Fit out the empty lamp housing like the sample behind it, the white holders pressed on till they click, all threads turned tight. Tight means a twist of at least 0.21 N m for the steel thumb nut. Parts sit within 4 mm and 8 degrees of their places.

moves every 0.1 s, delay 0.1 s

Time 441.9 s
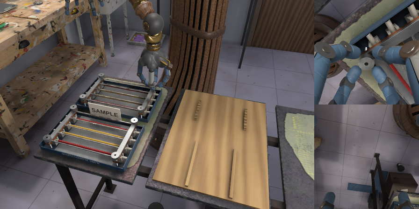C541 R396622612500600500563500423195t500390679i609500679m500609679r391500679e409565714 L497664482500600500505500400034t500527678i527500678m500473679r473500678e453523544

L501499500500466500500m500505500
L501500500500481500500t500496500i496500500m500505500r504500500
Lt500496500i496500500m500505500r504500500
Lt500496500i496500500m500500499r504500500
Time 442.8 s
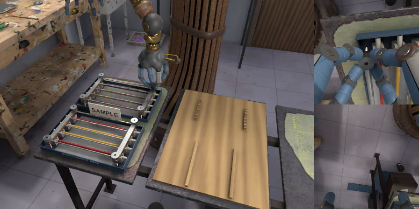C541 R396622612500600500563500423195t500390679i609500679m500609679r391500679e409565714 L497664482500600500536500407022t500521678i521500679m500479678r480500679e454517538

L502499500500527500500
L502499500500540501500t500492496i487500493m500513494r512500494
L501499500500549501500t500491495i486500492m501515492r514500492
L502499500500553500500t500489495i484500491m501517491r516500491e501530531
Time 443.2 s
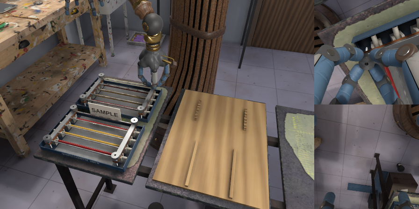C541 R396622612500600500563500423195t500390679i609500679m500609679r391500679e409565714 L497664482500600500500500400021t500521678i521500678m500479678r479500678e453523544

L502499500500554500500
L501499500500554501500
L502499500500554501500t500489494
L502499500499554501500
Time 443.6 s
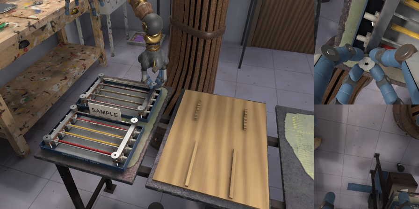C541 R396622612500600500563500423195t500390679i609500679m500609679r391500679e409564714 L497664482500600501427501431021t500520678i521500678m500480678r480500678e454537558

L501499500500554501500
L502499500500554500500
L502499500500554500500
L502499500500554501500e517534520
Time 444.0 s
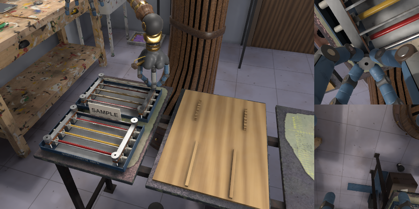C541 R396622612500600500563500423195t500390679i609500679m500609679r391500679e409564714 L497664482501600500400501507021t500520678i521500678m500480678r480500678e460553570

L502499499500554501500
L501499499500554500500
L501499500500554500500
L501499500500554501500
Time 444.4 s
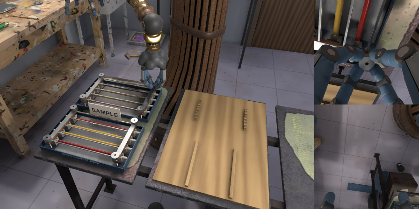C541 R396622612500600500563500423195t500390679i609500679m500609679r391500679e409564714 L497665482501600500437501578021t500520678i520500678m500480678r480500678e469570580

L502499499501554501500
L502499499501554500500
L501499500500554500500
L501499500500554501500
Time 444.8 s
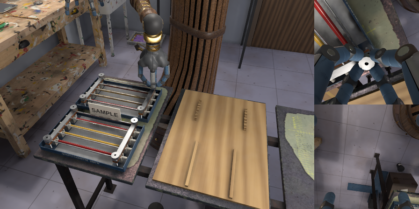C541 R396622612500600500563500423195t500390679i609500679m500609679r391500679e409564714 L497665482501600500514500599021t500520678i521500678m500480678r480500678e483587585

L502499500501554501500
L502499500501554500500e540533496
L502499500500552500500t500492496i488500494m500513494r512501494
L502498500500544501500t500497499i496500498m500504498r504500498
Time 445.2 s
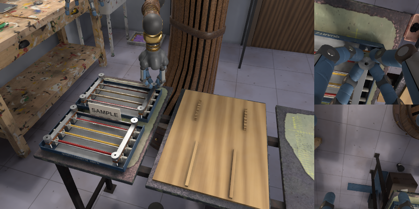C541 R396622612500600500563500423195t500390679i609500679m500609679r391500679e409564714 L497665482501600500582499557021t500520678i521500678m500480678r480500678e501603586

L502498500501534501500t500501500i501500500m500499500r499500500
L501499499501519501500t500501500i501500500
L501500499500504501500t500502499i502500499m500499499r499500499
L501500500500487500500t500502499i502500499m500498499r498500499
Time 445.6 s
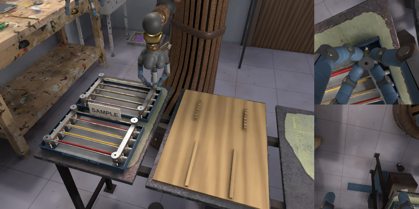C541 R396622612500600500563500423195t500390679i609500679m500609679r391500679e409564714 L497664482500600500600500509025t500522679i523500679m500478679r478500679e514612583

L501500500500473500500t500503500i503501500m500497500r496500500
L502500500500460500500
L502500500500450500500i502500501m500497501
L501499500500446500500t500502500r498500500
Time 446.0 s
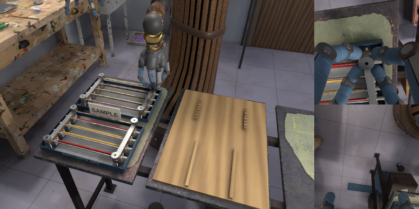C541 R396622612500600500563500423195t500390679i609500679m500609679r391500679e409564714 L497665482500600500590500544030t500525678i525501678m500476678r475500678e504606585

L501499500500446499500i501499500
L501499500500446499500m500499500e457460497
L501500500499446499500i501500500r499500501
L501500500499446499500
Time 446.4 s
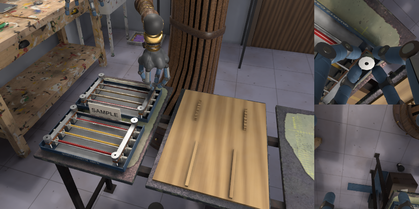C541 R396622612500600500563500423195t500390679i609500679m500609679r391500679e409565714 L497665482500600500519500598034t500527678i526500679m500474679r473500678e481585584

L502499500500446500500
L502499500500446500500
L501499500500446499500
L501499500500446499500
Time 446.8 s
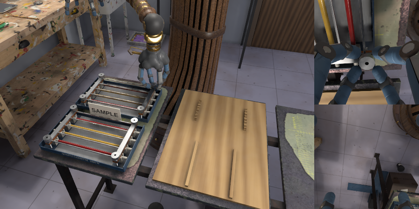C541 R396622612500600500563500423195t500390679i609500679m500609679r391500679e409564714 L497665482500600500449500586034t500527678i527500679m500473679r472500679e470573580

L501500500500446500500e477460480
L501500500499446500500
L501499500500447499500
L501499500500447499500
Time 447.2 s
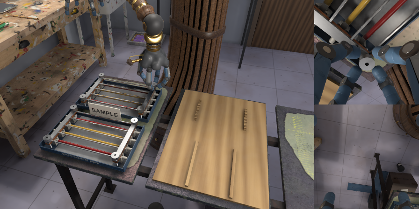C541 R396622612500600500563500423195t500390679i609500679m500609679r391500679e409564714 L497665482500600500402500521034t500527678i527500679m500473679r472500679e460555571

L501499500500446500500
L501499500500446500500
L502499500500446500500
L501499500500446499500
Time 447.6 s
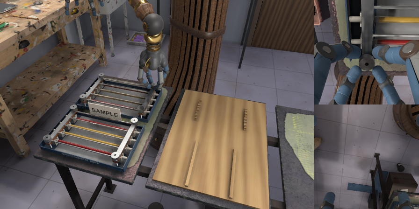C541 R396622612500600500563500423195t500390679i609500679m500609679r391500679e409564714 L497665482500600500418500443034t500527678i527500679m500473679r472500679e455540560

L501499500500446499500e496464468
L501499500500446500500
L501500500500448500500t500498501i498500500m500503500r503500500
L501500500500456500500t500496501i495500500m500505500r505500500
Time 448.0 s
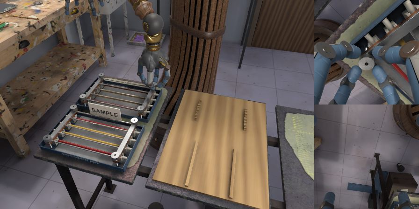C541 R396622612500600500563500423195t500390679i609500679m500609679r391500679e409564714 L497665482500600500496500400034t500527678i527500679m500473679r472500679e453522542

L501499500500466500500t500495500m500505500r506500500
L501499500500481500500t500495500i495500500m500505500r506500500
Lt500495500i495500500m500505500r506500500
Lt500495500i498500500m500501500r506500500
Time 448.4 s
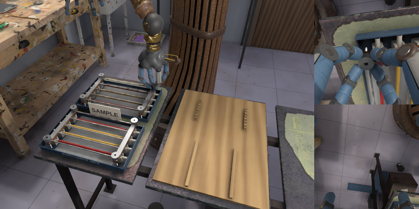C541 R396622612500600500563500423195t500390679i609500679m500609679r391500679e409564714 L497665482500600500537500407025t500522679i522500679m500477679r478500679e454517537

Lt500497498i495500497m500506497r505500497
Lt500493495i488500493m500513493r512500493
Lt500489493i482500490m500519489r517500489
Lt500486492i478500488m500523487r522499487
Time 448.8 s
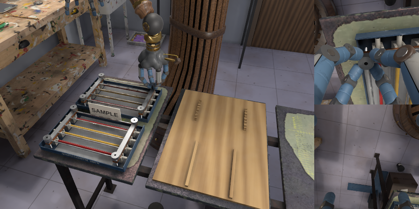C541 R396622612500600500563500423195t500390679i609500679m500609679r391500679e409564714 L497665482500600500537500407022t500520679i521500679m500479679r480500679e454517537

L502499500500501500500t500479487i469499480m499532479r531499479
L502499500500502500500t500478486i467499478m499533478r532500478
L502499500500502500500r533500477
L501499500500504500500
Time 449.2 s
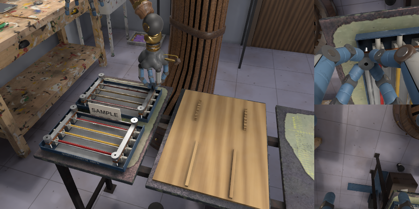C541 R396622612500600500563500423195t500390679i609500679m500609679r391500679e409564714 L497665482500600500535500407019t500519678i520500678m500480679r481500679e454517537

L501499500500513500500m500533477r533499477
L501499500500524500500
L502499500500536500500
L502499500500546500500
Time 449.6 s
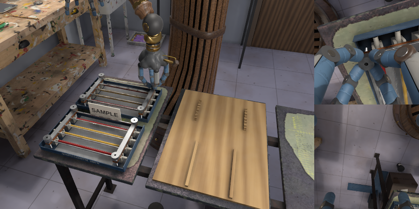C541 R396622612500600500563500423195t500390679i609500679m500609679r391500679e409564714 L497665482500600500516500401019t500519678i520499678m499480678r481501679e454520541

L502499500500550500500i468501478m502533478r533498477
L502499500500550500500
L502499500500548501500
L502499500500546501500
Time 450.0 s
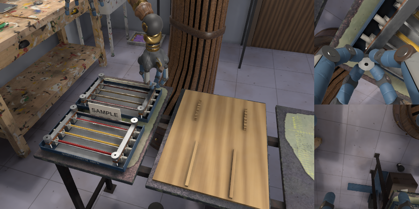C541 R396622612500600500563500423195t500390679i609500679m500609679r391500679e409564714 L497665482501600500447501415019t500519678i520499678m499480678r481501679e454533554

L502499500500543500500
L502499500500540500500
L502499500500536500500
L502499500500533501500i469502479m503533478r533497477
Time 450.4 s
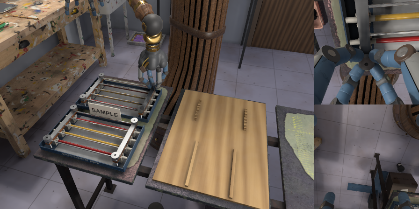C541 R396622612500600500563500423195t500390679i609500679m500609679r391500679e409564714 L497665482501600500406501466019t500519678i520499678m499480678r481501679e456545564

L502499500500530501500
L502498499500528500500
L502498499500528500500e507516511
L502499499500527501500
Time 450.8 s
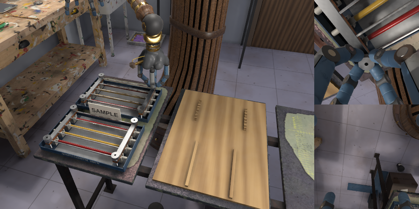C541 R396622612500600500563500423195t500390679i609500679m500609679r391500679e409564714 L497665482501600500402501518019t500519678i520500678m499480678r481501679e461556572

L502498499500527501500
L502498499499527500500
L502498499499527500500
L502498499500527500500
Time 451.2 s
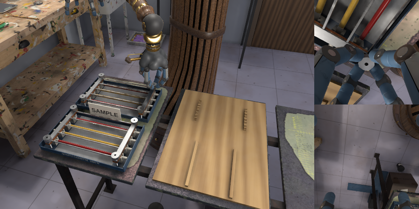C541 R396622612500600500563500423195t500390679i609500679m500609679r391500679e409564714 L497665483500600500414500552019t500519678i520500678m499480678r481501679e464562576

L502499499500528500500
L502498499500526501500
L501498499500516501500
Lr533496477
